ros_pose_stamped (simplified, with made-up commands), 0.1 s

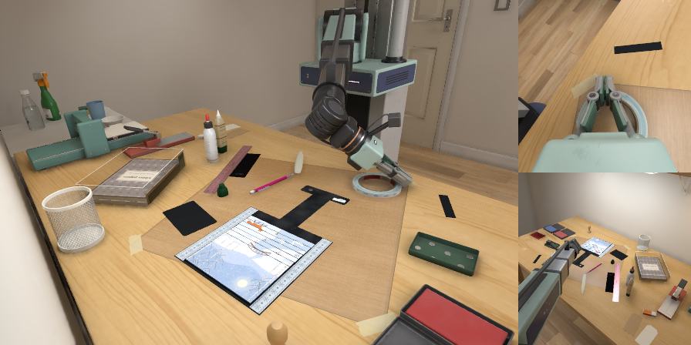R 486 519 24, -48 63 -61, 84 54 -11, 1. Camera 1151 822 382, -56 -70 -44, -76 64 -5
pose: {position: {x: 0.4859, y: 0.5186, z: 0.0236}, orientation: {x: -0.451, y: -0.776, z: -0.167, w: 0.408}}
gripper: {position: 0.0007}

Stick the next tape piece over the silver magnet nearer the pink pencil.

pose: {position: {x: 0.4878, y: 0.5180, z: 0.0225}, orientation: {x: -0.455, y: -0.750, z: -0.170, w: 0.448}}
gripper: {position: 0.0004}
